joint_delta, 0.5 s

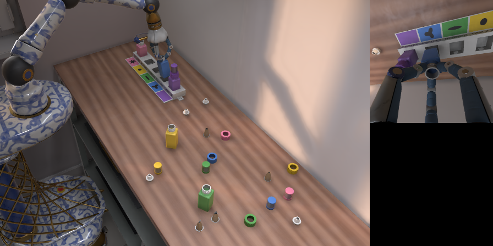R joints -27 52 -51 72 36 65 -70, 650 -28 149, 11 -11 -99, 67 74 -1, 21, tips 0 -17 146, 17 10 146, -16 9 145. Torso joints 577. Base. Camera -34 -1314 1110, 39 62 -69, 85 -53 1

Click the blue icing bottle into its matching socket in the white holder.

R498505502506504482504485t500525485i469480476m530484477
